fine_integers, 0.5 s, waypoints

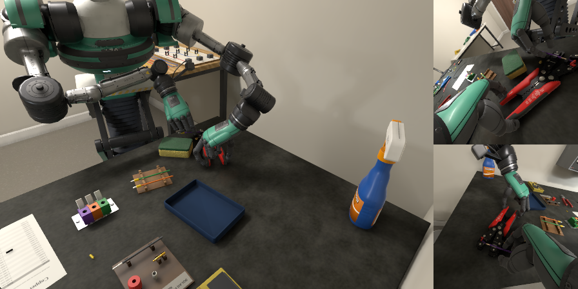R 339 190 27, 2 37 -93, 99 -14 -3, 6, tips 15 32 124, 15 62 125, 7 43 74, -10 41 66, -21 39 59. L 516 189 17, 0 -3 -100, 38 92 -3, 56, tips 20 -10 125, 23 -83 125, 6 -80 124, -10 -43 56, -22 -42 51. Base. Camera 1059 -67 457, -76 36 -54, 43 90 0
33917,18985,2680,-21559,-18594,-3794,619,1488,3151,12401,1527,6226,12534,663,4313,7363,-986,4054,6606,-2102,3929,5937,51608,18942,1716,6114,30708,-483,5605,2036,-1029,12476,2296,-8262,12539,553,-8006,12401,-991,-4304,5623,-2163,-4209,5110,0,0,0

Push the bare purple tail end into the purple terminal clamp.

33882,18949,2255,-21552,-18599,-3787,35,1488,3550,12400,1532,6019,12517,658,4318,7380,-990,4056,6565,-2144,3939,5860,51581,18933,1778,6093,30743,-490,4172,2268,-5327,11276,2144,-6035,12142,542,-6109,11908,-1006,-4272,5607,-2136,-4135,5153,-37,7,0
